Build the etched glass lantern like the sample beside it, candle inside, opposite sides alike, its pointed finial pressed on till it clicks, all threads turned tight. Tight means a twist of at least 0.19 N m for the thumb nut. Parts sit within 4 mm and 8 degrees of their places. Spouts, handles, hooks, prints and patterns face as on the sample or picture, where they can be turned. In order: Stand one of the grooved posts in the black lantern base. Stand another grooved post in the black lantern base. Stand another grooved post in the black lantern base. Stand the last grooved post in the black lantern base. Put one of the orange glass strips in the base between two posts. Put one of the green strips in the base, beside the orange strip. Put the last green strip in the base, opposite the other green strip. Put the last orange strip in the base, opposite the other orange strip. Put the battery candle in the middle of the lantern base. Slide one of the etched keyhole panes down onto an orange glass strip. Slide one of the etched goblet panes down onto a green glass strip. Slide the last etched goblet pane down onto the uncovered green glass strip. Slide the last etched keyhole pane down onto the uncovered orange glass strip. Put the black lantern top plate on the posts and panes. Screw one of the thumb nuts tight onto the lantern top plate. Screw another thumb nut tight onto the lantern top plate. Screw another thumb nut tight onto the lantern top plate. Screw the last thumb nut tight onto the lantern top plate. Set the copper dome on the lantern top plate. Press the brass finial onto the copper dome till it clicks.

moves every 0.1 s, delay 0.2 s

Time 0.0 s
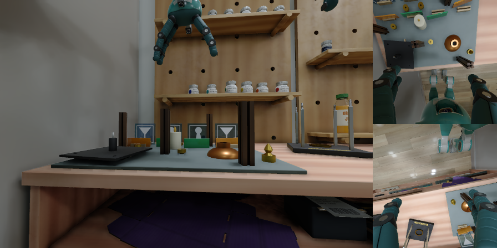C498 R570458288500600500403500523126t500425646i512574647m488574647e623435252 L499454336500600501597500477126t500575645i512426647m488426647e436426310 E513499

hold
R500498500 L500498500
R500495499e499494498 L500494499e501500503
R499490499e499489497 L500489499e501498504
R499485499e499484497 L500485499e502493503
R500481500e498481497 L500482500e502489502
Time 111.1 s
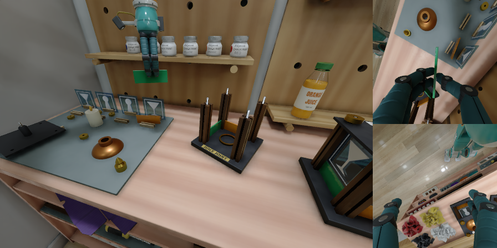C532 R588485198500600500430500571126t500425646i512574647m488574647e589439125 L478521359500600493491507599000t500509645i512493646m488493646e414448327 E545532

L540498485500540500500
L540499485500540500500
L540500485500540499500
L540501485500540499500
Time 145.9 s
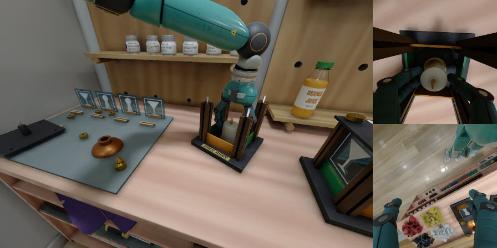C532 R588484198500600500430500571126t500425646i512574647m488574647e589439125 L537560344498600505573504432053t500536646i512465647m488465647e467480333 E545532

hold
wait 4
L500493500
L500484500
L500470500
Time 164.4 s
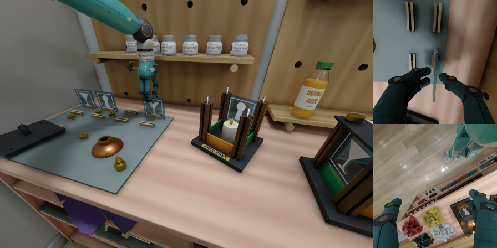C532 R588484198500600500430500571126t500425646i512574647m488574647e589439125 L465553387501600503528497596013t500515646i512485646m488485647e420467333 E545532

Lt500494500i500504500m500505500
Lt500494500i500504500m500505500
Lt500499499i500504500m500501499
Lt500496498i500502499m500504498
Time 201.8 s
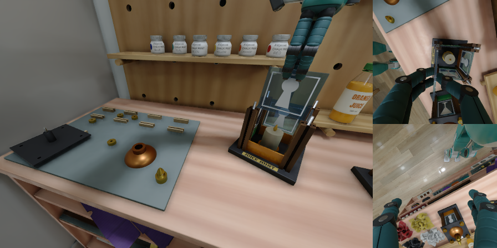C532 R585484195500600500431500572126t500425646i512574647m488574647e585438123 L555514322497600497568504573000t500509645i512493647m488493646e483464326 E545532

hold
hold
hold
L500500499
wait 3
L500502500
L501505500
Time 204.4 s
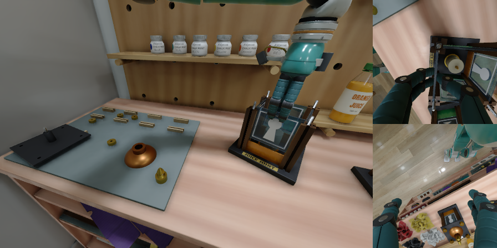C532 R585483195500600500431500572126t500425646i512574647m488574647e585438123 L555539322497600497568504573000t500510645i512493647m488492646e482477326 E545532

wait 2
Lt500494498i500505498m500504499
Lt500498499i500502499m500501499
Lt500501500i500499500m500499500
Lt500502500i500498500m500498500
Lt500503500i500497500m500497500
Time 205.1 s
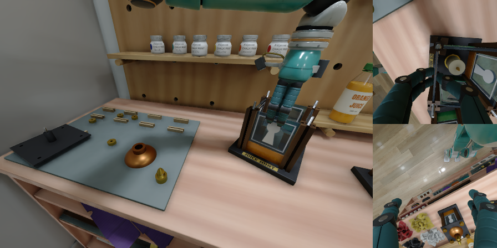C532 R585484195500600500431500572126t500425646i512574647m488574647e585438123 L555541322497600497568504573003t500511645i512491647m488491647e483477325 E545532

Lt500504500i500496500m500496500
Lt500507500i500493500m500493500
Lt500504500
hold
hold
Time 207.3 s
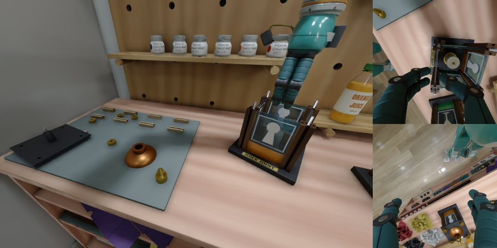C532 R585484195500600500431500572126t500425646i512574647m488574647e585438123 L555528322497600497568504574016t500517645i512484647m488483647e482471326 E545532

B486493500
hold
hold
hold
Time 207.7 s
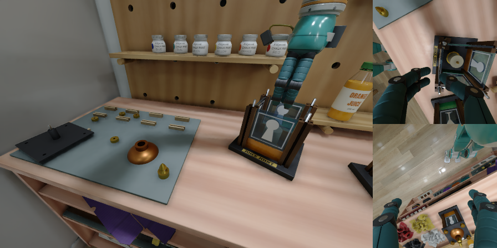C532 R585484195500600500429500571126t500425646i512574647m488574647e587438122 L554528321497600497566504575016t500517645i512484647m488483647e481471324 E545532

hold
hold
hold
hold
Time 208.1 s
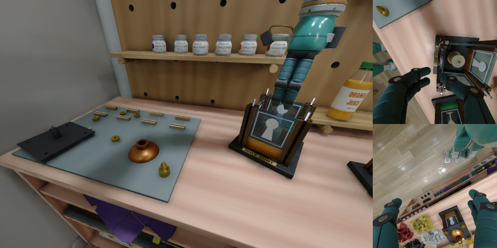C532 R586484197500600499429500571126t500425646i512574647m488574647e587438124 L554529323497600497566505575016t500517645i512484647m488483647e481471326 E545532

hold
hold
hold
L494499500500498500500t500505500i500495500m500495500
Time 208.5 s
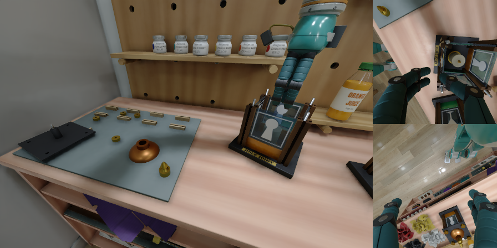C532 R586484197500600499429500571126t500425646i512574647m488574647e587439124 L554529323497600497566504575016t500517645i512484647m488483647e481472326 E545532

L487500502500496500500t500508500i500492500m500492500
L475501504500492500500
L464502505500489500500m500496500
L454502506499486500500
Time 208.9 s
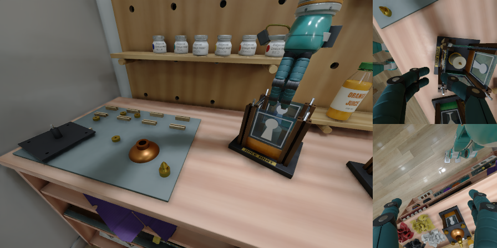C532 R586484197500600500429500571126t500425646i512574647m488574647e587439124 L551529323497600497563504578027t500523645i512479647m488478647e476472329 E545532

L449502507499484501500
L447503507499483501500
L448504507499483501500
L448504507500484501500
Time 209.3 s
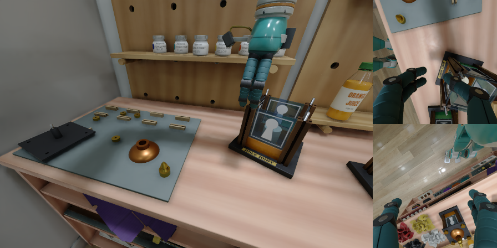C532 R586484197500600500429500571126t500425646i512574647m488574647e587439124 L531530326498600496545504589032t500525645i512476647m488476647e454471335 E545532

L448504507500484501500
L448504507499484500500
L448504507499483500500
L448505507499483501500
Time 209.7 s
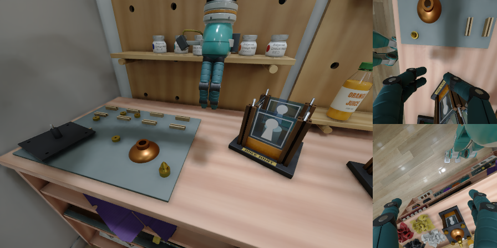C532 R586484197500600500429500571126t500425646i512574647m488574647e587439124 L508531329499600495522505597032t500525645i512476647m488476647e431468335 E545532

L448506507500484501500
L448506507500484500500
L448506507499483500500
L449507507499483500500
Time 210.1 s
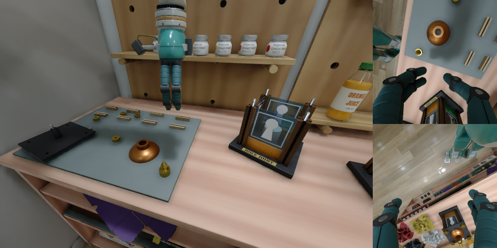C532 R586484197500600500429500571126t500425646i512574647m488574647e587439124 L486534332500600495497505600032t500525645i512476647m488476647e410461328 E545532

L449508507500484501500
L448508508500484501500
L448508507500484500500
L448508507500484500500
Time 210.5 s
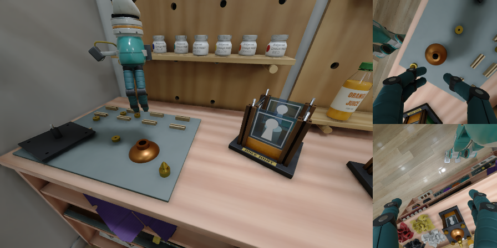C532 R586484197500600500429500571126t500425646i512574647m488574647e587439124 L466536334501600495476506597032t500525645i512476647m488476647e398452320 E545532

L449508507500483500500
L449509508500483500500
L449510507500484500500e491484481
L449510507499484500500
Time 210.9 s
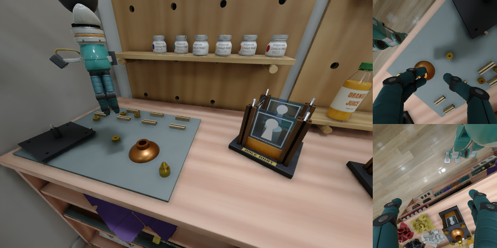C532 R586484197500600500429500571126t500425646i512574647m488574647e587439124 L441540338503600495450506586032t500525645i512476647m488476647e389438306 E545532

L449510507500484500500
L448511507500484501500
L448511507500484501500
L449512507500484500500
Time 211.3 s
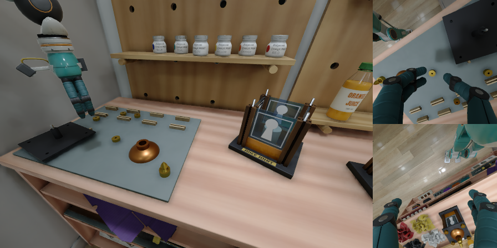C532 R586484197500600500429500571126t500425646i512574647m488574647e587439124 L419545340505600495431507572032t500525645i512476647m488476647e386433300 E545532

L449512507500484500500
L453510506500485500500
L460509505500487500500
L473509504500492501500
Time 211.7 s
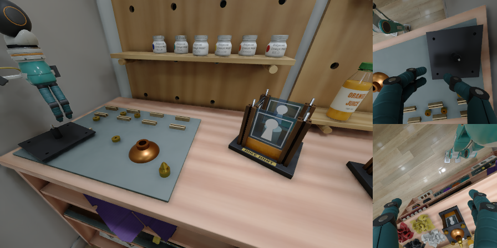C532 R586484197500600500429500571126t500425646i512574647m488574647e587439124 L397550343506600496416507554032t500525645i512476647m488476647e385434299 E545532

L485509502500496501500
hold
L499502500
hold
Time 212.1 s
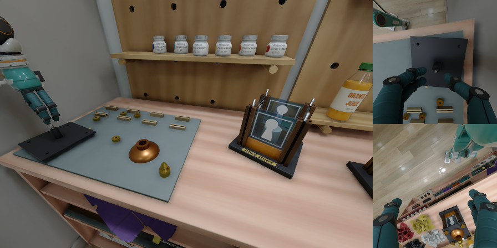C532 R586484197500600500429500571126t500425646i512574647m488574647e587439124 L387554345506600497411507544032t500525645i512476647m488476647e385436301 E545532

hold
hold
L501506500
L501513500501500500500
L500518499
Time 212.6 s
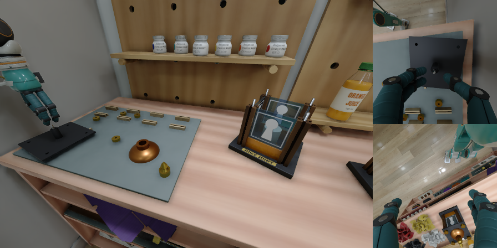C532 R586484197500600500429500571126t500425646i512574647m488574647e587439124 L387554345506600497411507544032t500525645i512476647m488476647e385437302 E545532

L499520500
L500518500
L500514500
L500508500
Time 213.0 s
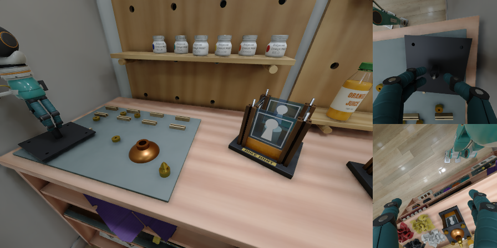C532 R586484197500600500429500571126t500425646i512574647m488574647e587439124 L387562345506600497411507544032t500525645i512476647m488476647e386442306 E545532

hold
hold
Lt500496500i500505500m500505500
Lt500495500i500506500
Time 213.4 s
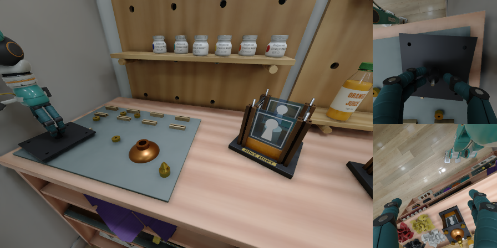C532 R586484197500600500429500571126t500425646i512574647m488574647e587439124 L387565344506600498411507544032t500525645i512476647m488476647e386443307 E545532

Lm500506500
Lt500495500i500506500m500506500
Lt500495500i500506500m500506500
Lt500495500i500506500m500506500
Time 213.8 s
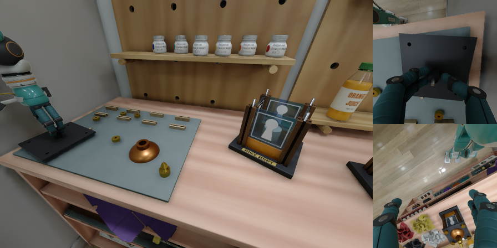C532 R586484197500600500429500571126t500425646i512574647m488574647e587439124 L387565344506600498411507544021t500520645i512482647m488482647e386443307 E545532

Lt500495500i500506499m500501499
Lt500501500i500503499m500500499
Lt500489495i500509496m500510496
Lt500480490i500515493m500518493
Lt500478489i500516492m500519492
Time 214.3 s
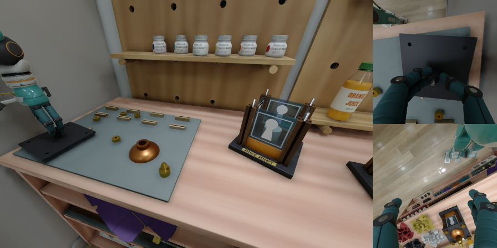C532 R586484197500600500429500571126t500425646i512574647m488574647e587439124 L387565344506600498411507544013t500516645i512487647m488485646e386443307 E545532

Li500515493m500517493
Lm500517493
Li500515494
hold
L500498500
L500493500
L503486500500501500500t500478489i500516493m500518492
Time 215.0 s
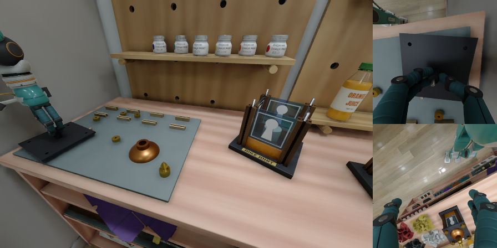C532 R586484197500600500429500571126t500425646i512574647m488574647e587439124 L387565344506600497411507544010t500515645i512489646m488486646e386443307 E545532

L515478500t500475487i500518491m500521491
L530472499500501500500t500473485i500520490m500523489e497484486
L541471498500502500500t500472484i500521489m500524489
L547472499500502499500
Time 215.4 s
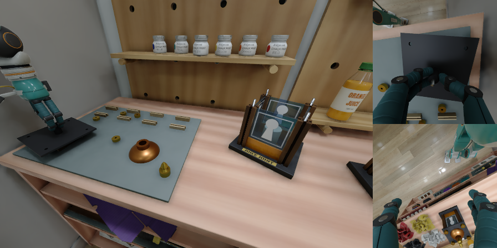C532 R586484197500600500429500571126t500425646i512574647m488574647e588439124 L394557344506600497411507545010t500514644i512489646m488486646e386438303 E545532

L549473498500502499500
L550474498500502500500
L550475498499502500500
L550475499499502499500
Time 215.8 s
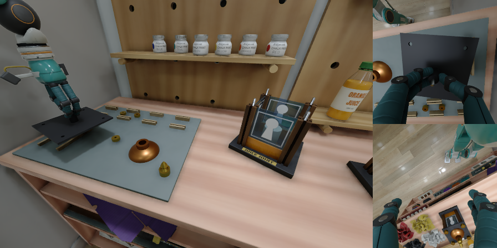C532 R586484197500600500429500571126t500425646i512574647m488574647e588439124 L414546344506600498413506548009t500514644i512489646m488486646e386433300 E545532

L551476499500503499500
L552478498
L552479498500502500500
L552480498499503500500
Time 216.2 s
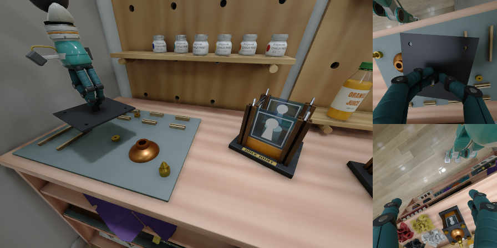C532 R586484197500600499429500571126t500425646i512574647m488574647e588439124 L436536343506600497414506551009t500514644i512489646m488486646e388435303 E545532

L552481498
L552482498500502499500
L553483498500503499500
L553484498500503500500
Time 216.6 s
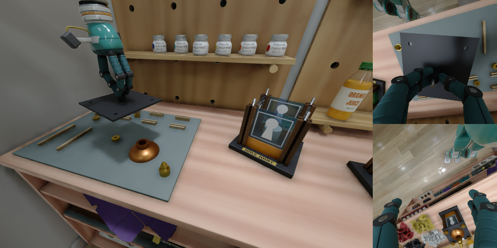C532 R586484197500600499429500571126t500425646i512574647m488574647e588439124 L458528342506600497416507554009t500514644i512489646m488486646e392443312 E545532

Re501500500 L554486498500502500500e533527530
L554487498500502500500
L555488498500503499500
L554490498500503499500
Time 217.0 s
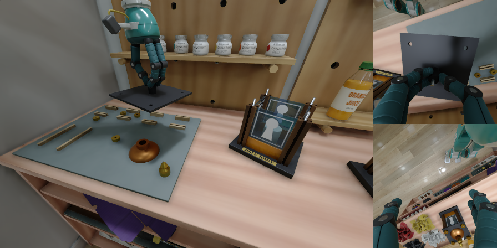C532 R586484197500600499429500571126t500425646i512574647m488574647e588439124 L481522342505600497418506557009t500514644i512489646m488486646e406456325 E545532

L554491498500503500500
L554492498500503500500
L555494497
L555495498501502499500
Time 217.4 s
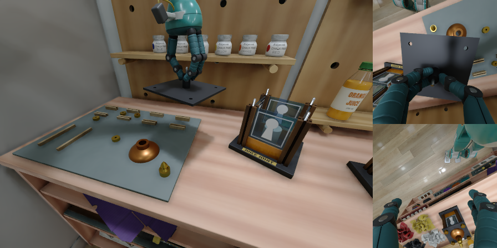C532 R586484197500600499429500571126t500425646i512574647m488574647e588439124 L504519341505600496421507560009t500514644i512489646m488486646e427464334 E545532

L555497498501503500500
L554498498500503500500
L554499497500502499500
L555500498501502499500
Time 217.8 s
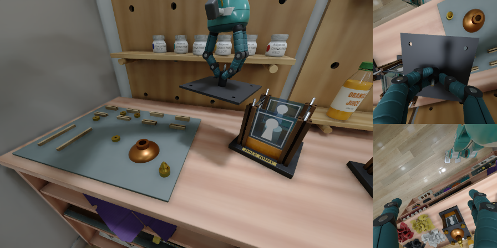C532 R586484197500600499429500571126t500425646i512574647m488574647e588439124 L528518340505600496423507563009t500514644i512489646m488486646e451468335 E545532

L555502498501503500500
L554502498
L550502498500502499500
L544502498501502499500
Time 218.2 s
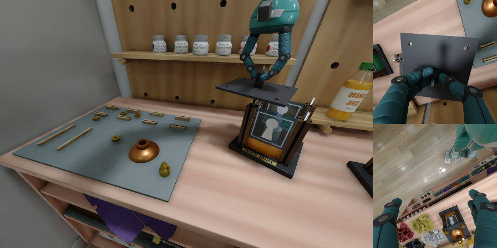C532 R586484197500600499429500571126t500425646i512574647m488574647e588439124 L551519340505600496425506566009t500514644i512489646m488486646e476469329 E545532

L530504499501502499500
L517505500
L506503501
hold
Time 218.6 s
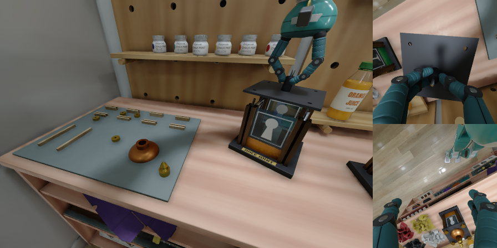C532 R586484197500600499429500571126t500425646i512574647m488574647e587439124 L565521339505600496427507568009t500514644i512489646m488486646e491469320 E545532

hold
hold
hold
L500500500500499499500i500521490m500525488
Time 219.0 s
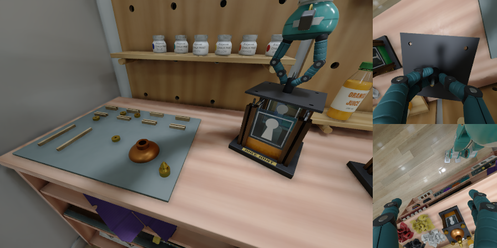C532 R586484197500600500429500571126t500425646i512574647m488574647e588439124 L566522339505600496427507568009t500514644i512489646m488486646e491469320 E545532

L499502499500499498500
L499504499499499498500
L499504499499499498500
L499504500
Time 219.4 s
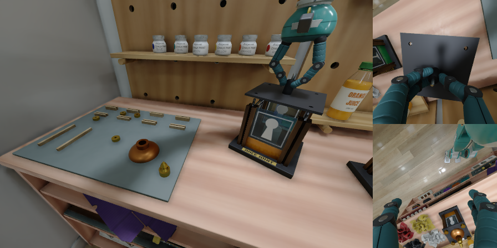C532 R586484197500600499429500571126t500425646i512574647m488574647e587439124 L565523339507600496426508567009t500514644i512489646m488486646e489470321 E545532

L499504500
L500504500
L500505499
L500505499
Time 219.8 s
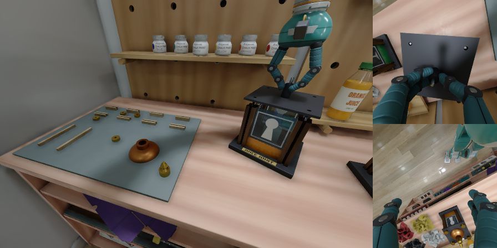C532 R586484197500600500429500571126t500425646i512574647m488574647e587439124 L565526339508600495426509566009t500514644i512489646m488486646e488472322 E545532

L500504499
L500502500
hold
hold
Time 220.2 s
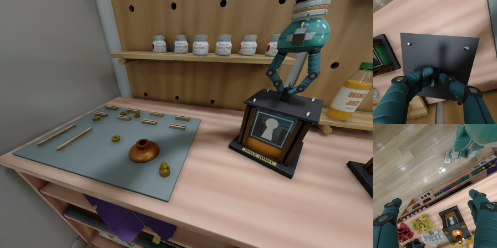C532 R586484197500600499429500571126t500425646i512574647m488574647e587439124 L565528339508600495426510566009t500514644i512489646m488486646e488473322 E545532

hold
L500499500
L500501500
L499502500
L499501500
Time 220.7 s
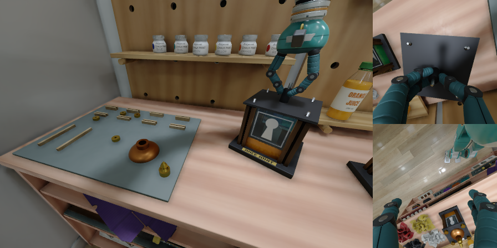C532 R586484197500600500429500571126t500425646i512574647m488574647e587439124 L566529339508600495426509566009t500514644i512489646m488486646e489473322 E545532

hold
L500499500
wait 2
L500501499t500485494i500511496m500513495
Lt500501500i500501500m500501500
Lt500501500i500499500m500499500
L500501500t500502500i500497500m500498500
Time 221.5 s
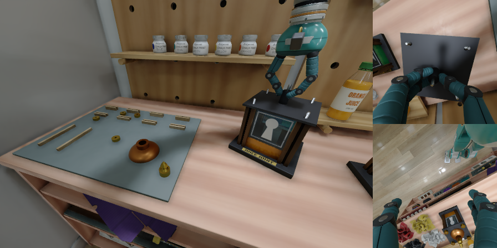C532 R586484197500600500429500571126t500425646i512574647m488574647e588439124 L565530339509600495426510566010t500514644i512489646m488486646e488474322 E545532

Lt500503500i500496500m500496500
Lt500508500i500489500m500491500
Lt500509500i500489500m500491499
Lt500505500i500492500m500494499
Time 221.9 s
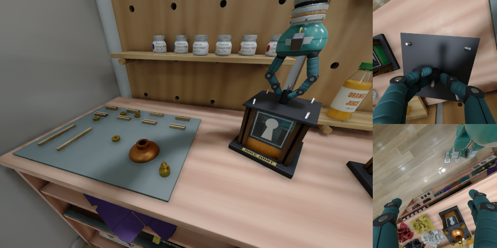C532 R586484197500600499429500571126t500425646i512574647m488574647e588439124 L565530339508600495426509566018t500519645i512485646m488483647e489474322 E545532

Li500497500m500498500
hold
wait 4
L500493500
L499485500
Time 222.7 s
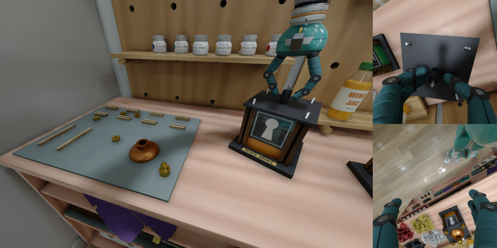C532 R586484197500600500429500571126t500425646i512574647m488574647e588439124 L565530339508600495426509566032t500525645i512476646m488476647e488474322 E545532

L496472501500499500500
L489465503500498500500t500503500i500497500m500497500
L473474507500497500500
L457493511500496501500
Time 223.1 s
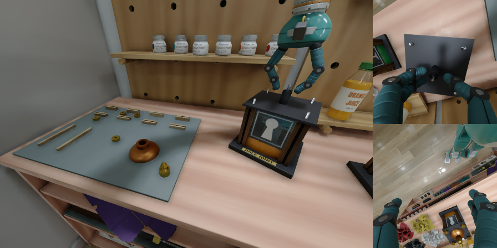C532 R586484197500600500429500571126t500425646i512574647m488574647e587439124 L564521339509600495425510565032t500525645i512476647m488476647e486469324 E545532

L449507513500495501500
L449512513500494501500
L450514512499494501500
L450515512499495501500
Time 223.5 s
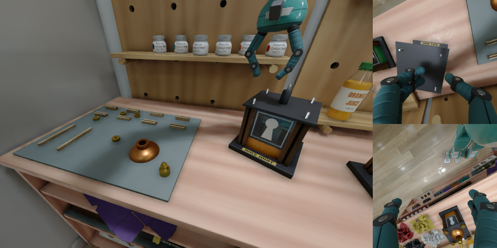C532 R586484197500600500429500571126t500425646i512574647m488574647e587439124 L546519344508600497421509561038t500528645i512473647m488473647e466469333 E545532

L449515513500495501500
L449515513500495502500
L449515513500494501500
L450515512500494501500
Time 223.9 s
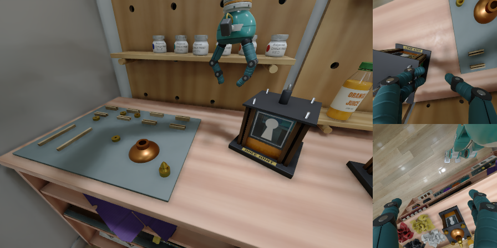C532 R586484197500600500429500571126t500425646i512574647m488574647e587439124 L524525349507600498416508554038t500528645i512473647m488473647e445471336 E545532

L450515513500495501500
L450515513499495501500
L449515513499494501500
L449515513500494501500
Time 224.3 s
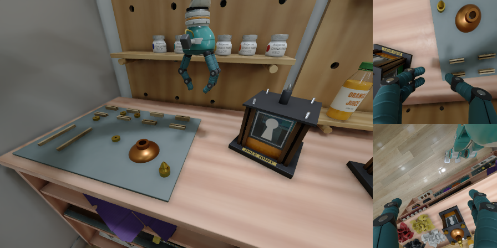C532 R586484197500600500429500571126t500425646i512574647m488574647e588439124 L503532354506600498412506547038t500528645i512473647m488473647e425470334 E545532

L449515513500495501500
L449515513500495501500
L450515512500495501500
L450515512501495502500
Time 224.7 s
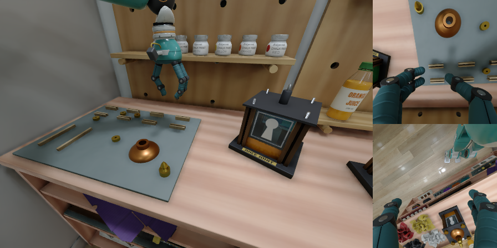C532 R586484197500600500429500571126t500425646i512574647m488574647e588439124 L481539360505600498408506540038t500528645i512473647m488473647e410466328 E545532

L450515513500494502500
L449515513500494501500
L449515513500494501500
L449515513501495501500
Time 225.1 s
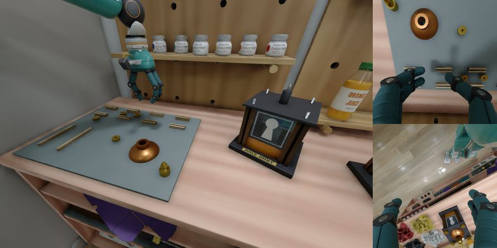C532 R586484197500600500429500571126t500425646i512574647m488574647e588439124 L459545365503600499405504532038t500528645i512473647m488473647e400461323 E545532

L449515513501495501500
L449515513500494501500
L450515513500494501500
L450516513500495501500
